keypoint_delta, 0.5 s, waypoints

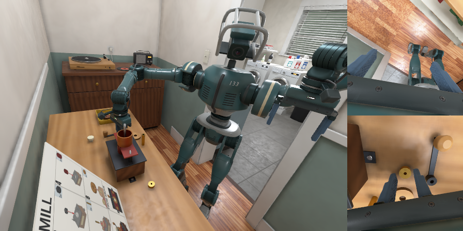R -203 497 653, 0 100 2, -75 -1 66, 34. L 392 213 405, 0 100 0, -82 0 57, 110. Base. Camera 529, 6 47 88, 99 -13 0

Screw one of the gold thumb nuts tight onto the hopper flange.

R499512499475499523525500478 L500501500 B500500500
